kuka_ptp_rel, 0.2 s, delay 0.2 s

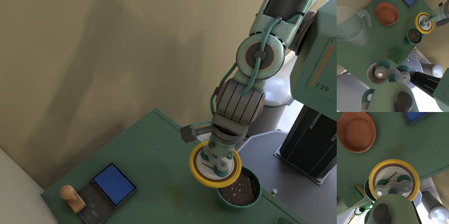R joints 157 -12 11 112 -1 -31 -151, 523 -131 118, 23 -4 -97, -21 -98 -1, 0. L joints 147 38 50 103 42 -46 109, 525 176 233, 12 -47 -87, -87 -47 13, 40. Torso joints 519. Camera 770 14 639, -43 -48 -77, -71 70 -5

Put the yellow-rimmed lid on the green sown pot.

R: PTP_REL {A1 -1.86, A2 0.45, A3 3.73, A4 -0.01, A5 3.58, A6 1.57, A7 0.38}
L: PTP_REL {A1 -0.04, A2 -0.02, A3 0.03, A4 0.09, A5 -0.03, A6 0.12, A7 0.08}
